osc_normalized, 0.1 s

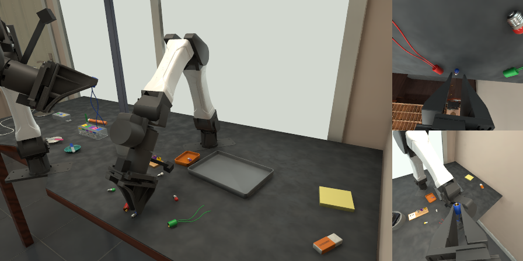R 348 -41 338, 1 88 -47, 95 14 28, 13. L 391 11 23, 35 -43 -83, 82 57 5, 24. Camera 947 42 444, -90 21 -38, 25 97 -5

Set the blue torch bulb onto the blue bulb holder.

[0.000, 0.000, 0.000, 0.000, 0.000, 0.000, 0.92, 0.001, 0.001, -0.015, -0.001, 0.001, 0.009, 0.36]
